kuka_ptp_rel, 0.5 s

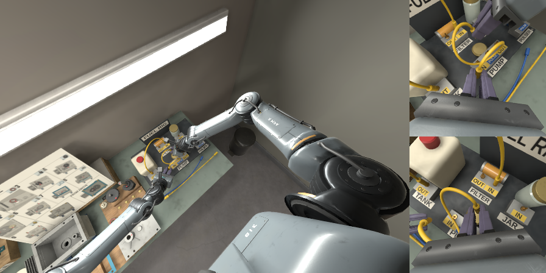R joints 63 26 -113 78 -16 -22 -95, 549 -73 84, 45 32 -83, 68 -73 8, 13. L joints 56 29 -115 89 3 -26 -116, 466 19 84, 48 -49 -73, -81 -57 -14, 13. Torso joints 670. Base. Camera 205 -40 919, 31 -27 -91, -67 -75 0

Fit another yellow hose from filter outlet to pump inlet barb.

R: PTP_REL {A1 -6.27, A2 -8.93, A3 4.34, A4 -19.99, A5 16.60, A6 9.29, A7 -0.99}
R: GRIP(0.0)
L: PTP_REL {A1 -8.27, A2 -3.94, A3 3.06, A4 -11.64, A5 17.77, A6 10.95, A7 1.27}
L: GRIP(0.0)
